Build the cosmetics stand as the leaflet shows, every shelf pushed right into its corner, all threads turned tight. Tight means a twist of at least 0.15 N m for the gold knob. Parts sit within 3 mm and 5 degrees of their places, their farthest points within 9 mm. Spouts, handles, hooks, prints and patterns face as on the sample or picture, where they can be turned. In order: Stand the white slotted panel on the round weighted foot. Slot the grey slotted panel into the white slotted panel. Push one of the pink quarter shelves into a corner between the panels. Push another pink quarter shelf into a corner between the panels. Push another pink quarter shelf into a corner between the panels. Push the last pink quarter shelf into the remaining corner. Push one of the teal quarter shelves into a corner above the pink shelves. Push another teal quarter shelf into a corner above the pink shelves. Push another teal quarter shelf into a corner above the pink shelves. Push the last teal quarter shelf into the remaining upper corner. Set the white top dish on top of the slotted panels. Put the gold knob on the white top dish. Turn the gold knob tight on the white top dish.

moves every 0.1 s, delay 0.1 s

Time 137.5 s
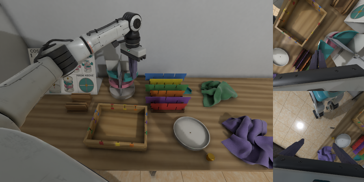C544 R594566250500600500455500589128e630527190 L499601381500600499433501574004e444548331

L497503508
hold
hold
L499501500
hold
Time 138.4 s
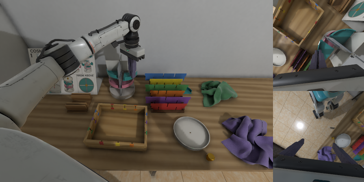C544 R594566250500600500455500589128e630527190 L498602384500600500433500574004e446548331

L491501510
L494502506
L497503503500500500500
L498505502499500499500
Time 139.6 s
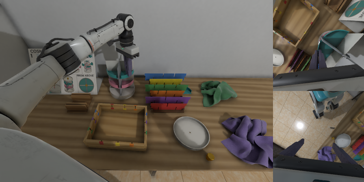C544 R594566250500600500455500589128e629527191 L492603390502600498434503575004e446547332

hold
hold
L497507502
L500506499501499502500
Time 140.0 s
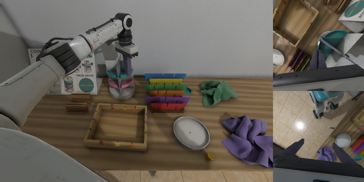C544 R594566250500600500455500589128e629527191 L492603391503600498434503575004e446546332

L501505499502499502500
L501503499502499502500
hold
hold
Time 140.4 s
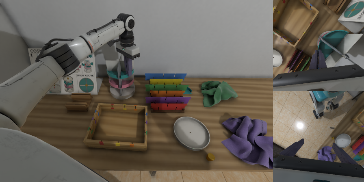C544 R595566250500600500455500589128e630527190 L493603390500600501433499574004e446547331

hold
L500501500499500500518
hold
L500501500
hold
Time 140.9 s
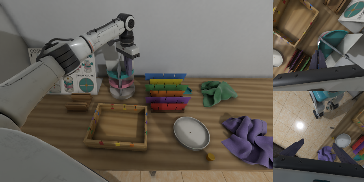C544 R594566250500600500455500589128e630527190 L493603390500600500433500574004e446547331

hold
hold
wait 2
L500494500500499501500
L500488499500498500500
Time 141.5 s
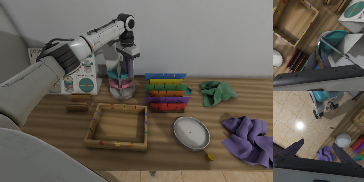C544 R594566250500600500455500589128e630527190 L492603390500600500433500574022e446547331

L499480494500497500500
L497475486500496500503e485491500
L492479472500494500500e469496498
L485488460500493500500
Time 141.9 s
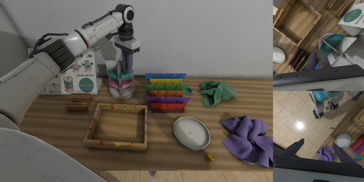C544 R594566250500600500455500589128e630527190 L492594385500600501429500570022e443544331

L473498460500491500500e449504490
L463506465499490500500e448503486
L457512471498491500500e450504482
L454515475498491500500e450504477
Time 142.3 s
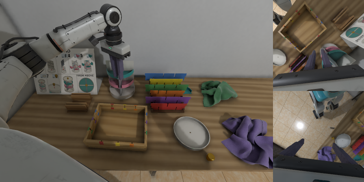C544 R594566250500600500455500589128e630527190 L479594369500600502420499560025e422545327

L453515476499490500503
L453514476499490500500
L453514477499491500500
L453514478499491500504
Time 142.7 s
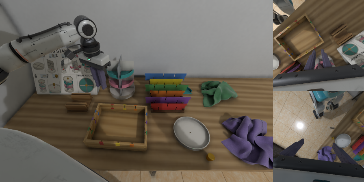C544 R595566250500600500455500589128e630527190 L458600359500600501412499548027e400546316

L454514477499491500500
L454514477499490500500
L453514477499490500500
L453514477499491500500
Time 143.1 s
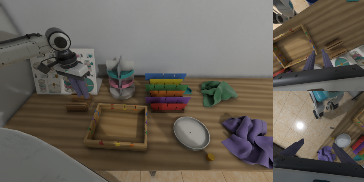C544 R595566250500600500455500589128e630527190 L437607349500600500406500534029e384542299

L454514477500491500500
L454514478500491500500
L453514478500491500500e488484460
L453514477500490500500e491487461
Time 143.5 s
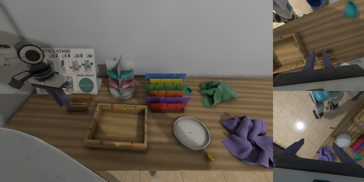C544 R594566250500600500455500589128e630527190 L416613339500600500402500521029e374533280

L454514477500490500500
L454514477499491501500
L453514477499491501500
L453514478500491500500
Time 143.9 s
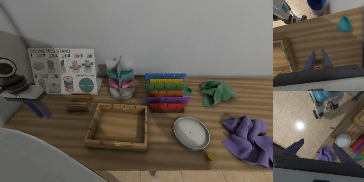C544 R594566250500600500455500589128e630527190 L395619328500600500400500506029e371527264

L453514477500490500500
L454514477500490501500e500498477
L454514477500491501500
L453514478500491500500
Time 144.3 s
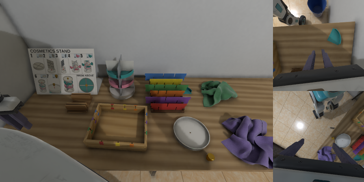C544 R594566250500600500455500589128e630527190 L374626318500600500400500491029e371524253

L453513478500491500500
L455513478500491501500
L459512480500492501500
L465510484500493501500
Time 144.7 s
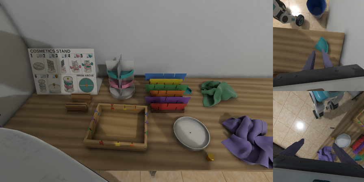C544 R595566250500600500455500589128e630527190 L354632308500600500403500477029e371525247

L476507489500495501500
L486504493
L493501497500499500500
hold
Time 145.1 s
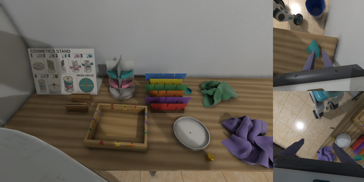C544 R595566250500600500455500589128e630527190 L344635304500600500404500472029e371527246

hold
L501500500
hold
hold
